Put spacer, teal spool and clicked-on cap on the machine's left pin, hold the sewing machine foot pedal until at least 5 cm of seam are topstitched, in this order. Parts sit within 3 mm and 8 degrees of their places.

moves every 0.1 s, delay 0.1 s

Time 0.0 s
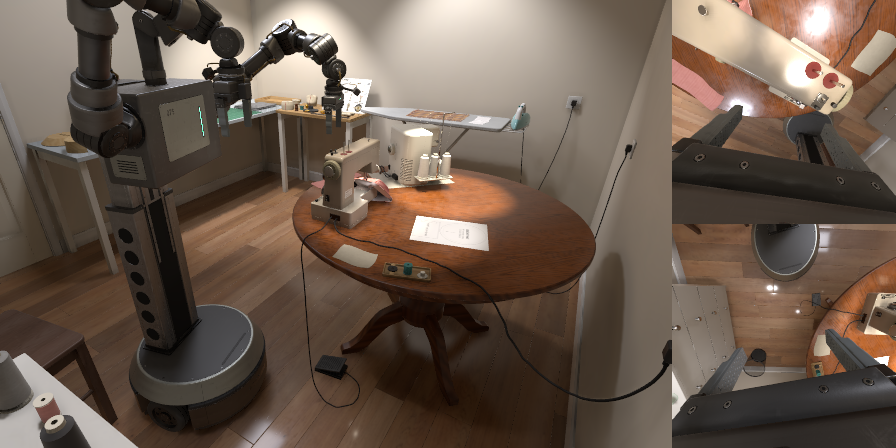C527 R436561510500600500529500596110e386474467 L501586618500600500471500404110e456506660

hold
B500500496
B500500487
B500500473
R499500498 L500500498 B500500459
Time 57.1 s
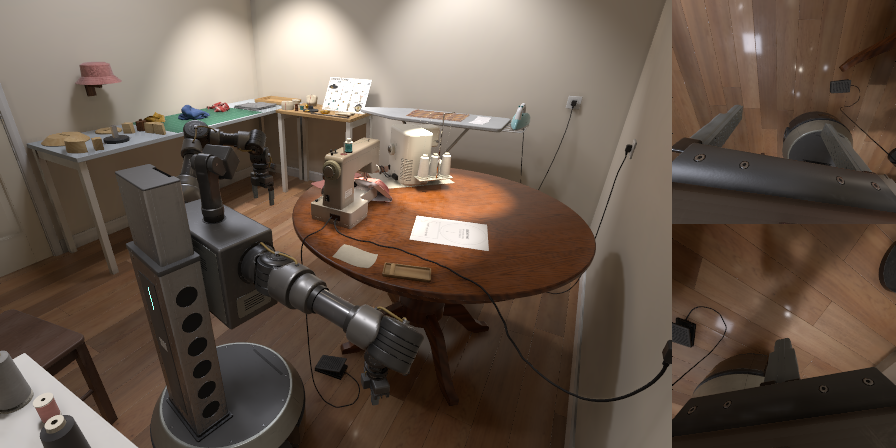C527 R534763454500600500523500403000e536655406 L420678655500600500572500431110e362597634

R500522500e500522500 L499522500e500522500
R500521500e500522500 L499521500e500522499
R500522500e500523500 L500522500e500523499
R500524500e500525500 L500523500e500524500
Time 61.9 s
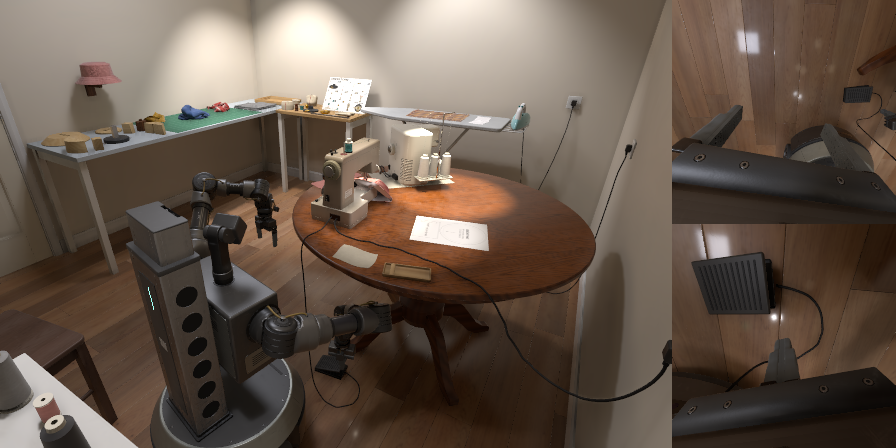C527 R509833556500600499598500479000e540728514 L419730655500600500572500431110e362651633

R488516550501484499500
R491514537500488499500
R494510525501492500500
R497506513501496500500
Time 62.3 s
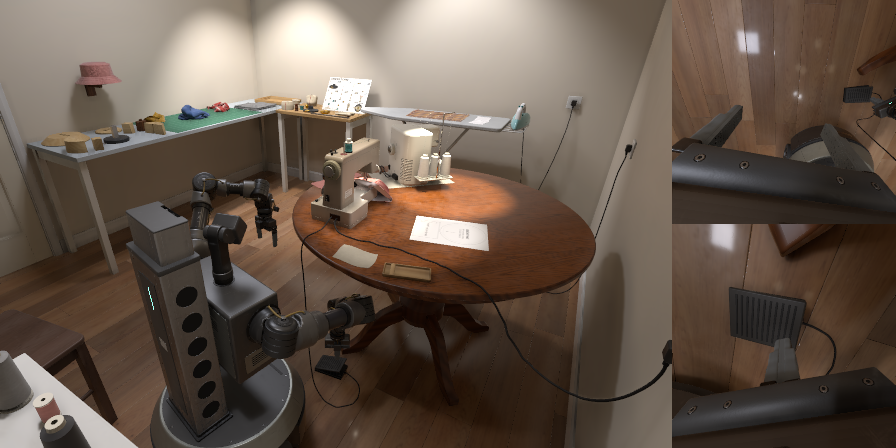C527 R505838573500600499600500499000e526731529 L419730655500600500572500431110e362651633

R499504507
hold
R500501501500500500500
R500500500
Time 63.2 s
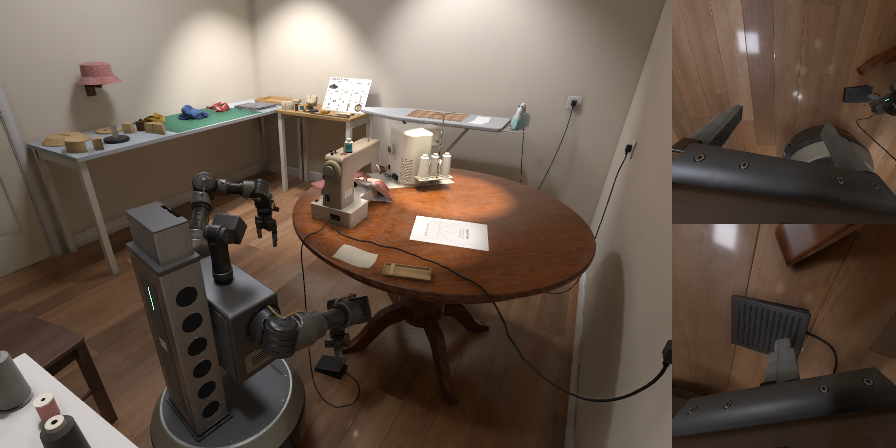C527 R505842576500600500600500502000e523733532 L419730655500600500572500431110e362651633

R505519497
R502515499
R501514499
R500513500
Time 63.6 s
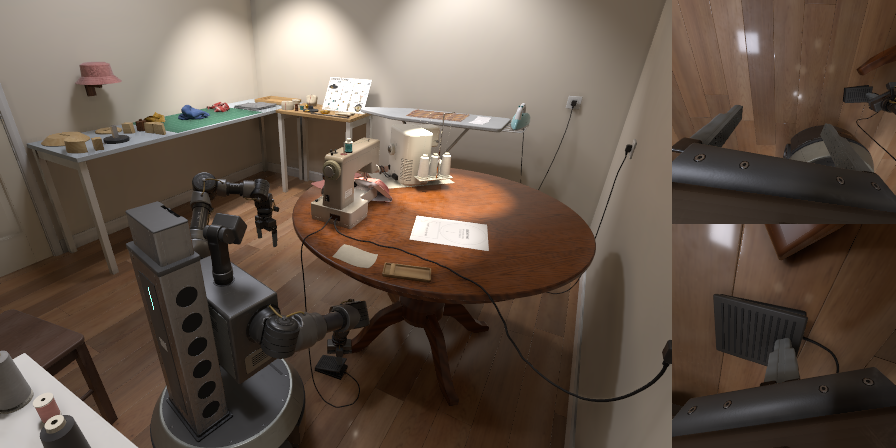C527 R507848575500600500600500502000e521738531 L419730655500600500572500431110e362651633

R500517500
R499519500
R499520501
R498521501 L501500500
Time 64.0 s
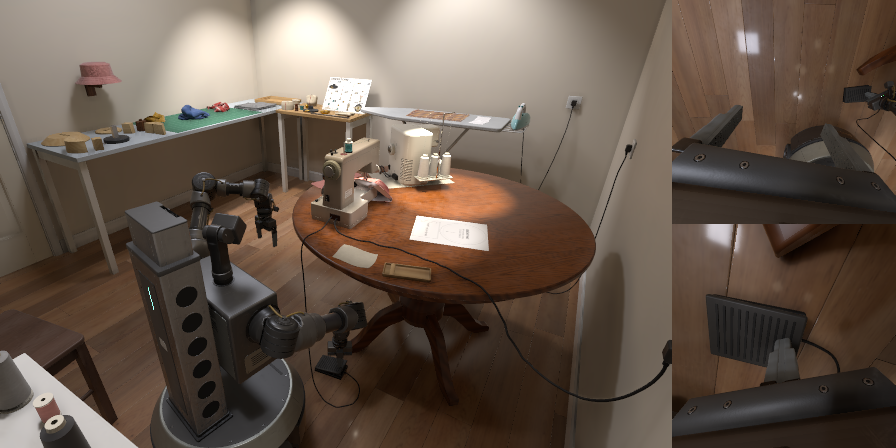C527 R508851575501600499600499502000e519740531 L419730655500600500572500431110e362651633

R497521501
R497518501
hold
hold
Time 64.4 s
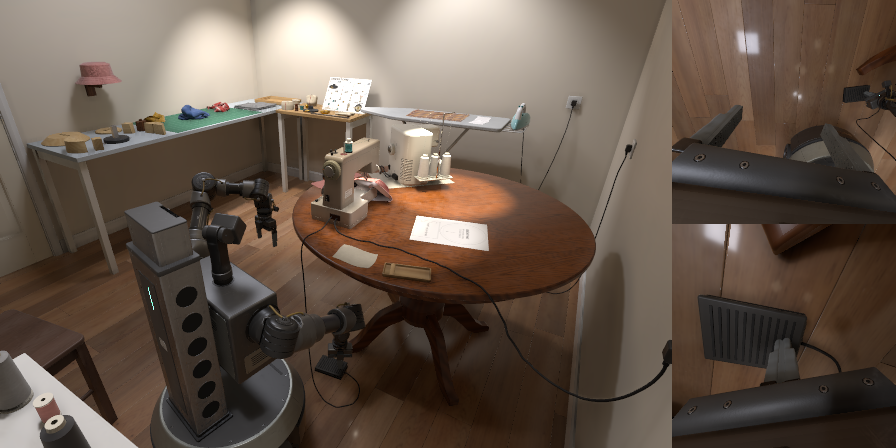C527 R508854574501600499600499502000e517743531 L419730654500600500572500431110e362651633

hold
hold
hold
hold
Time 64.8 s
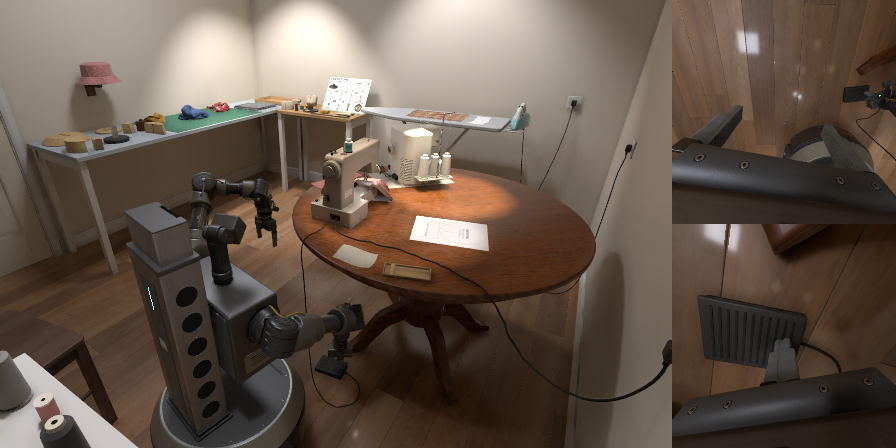C527 R508854574501600499600499502000e517743531 L419730654500600500572500431110e362651633

hold
hold
hold
hold
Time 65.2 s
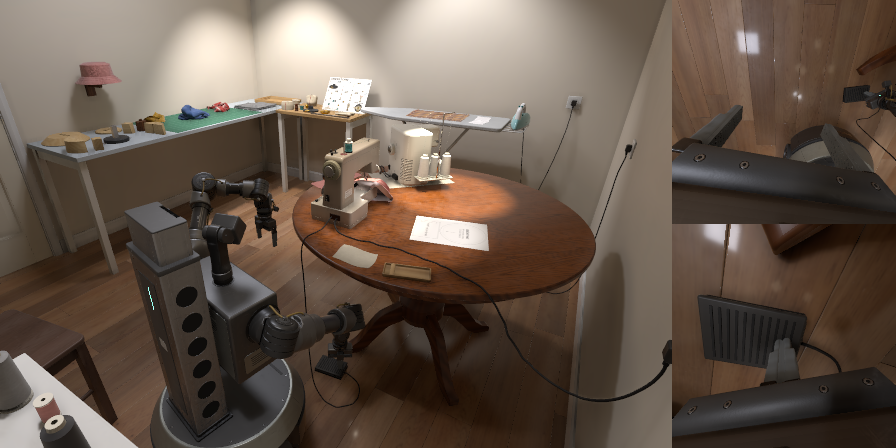C527 R508854574501600499600499502000e517743531 L419730654500600500572500431110e362651633

hold
hold
hold
hold
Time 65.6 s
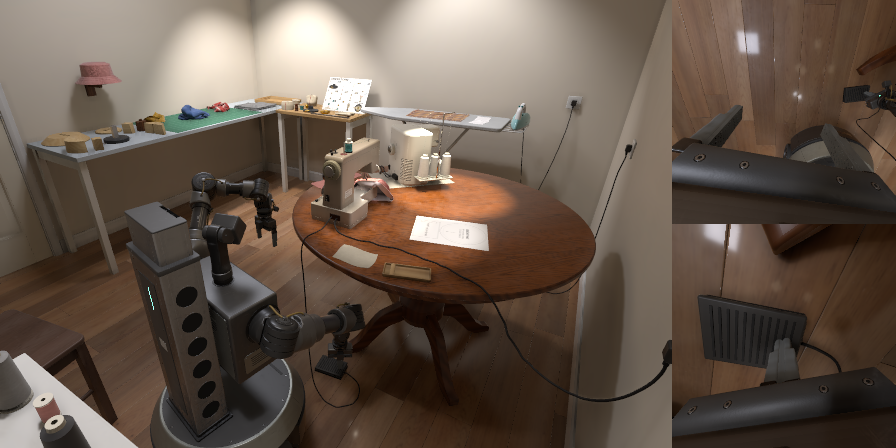C527 R508854574501600499600499502000e517743531 L419730654500600500572500431110e362651633

hold
hold
hold
hold
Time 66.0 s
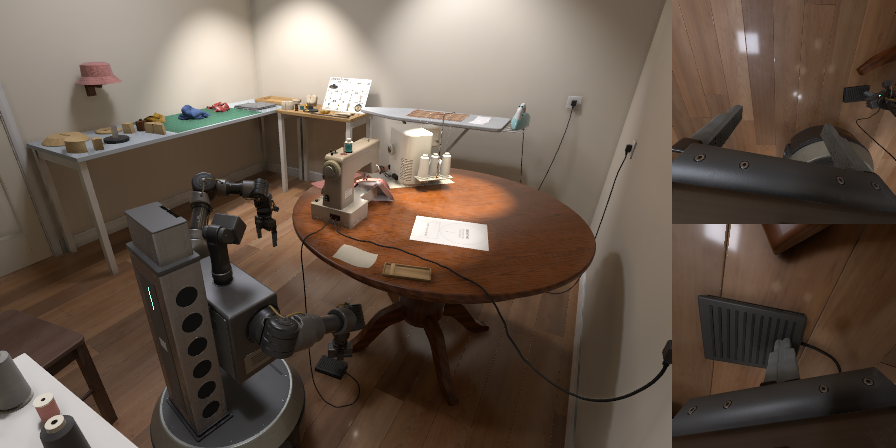C527 R508854574501600499600499502000e517743531 L419730654500600500572500431110e362651633

hold
hold
hold
hold
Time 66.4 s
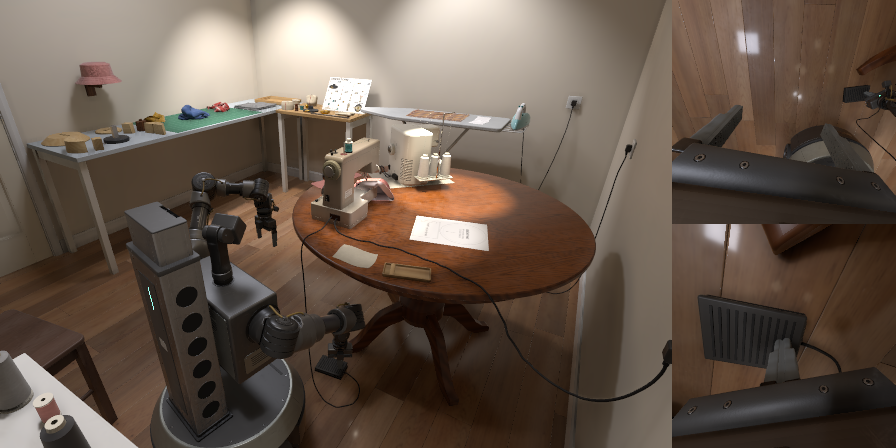C527 R508854574501600499600499502000e517743531 L419730654500600500572500431110e362651633

hold
hold
hold
hold
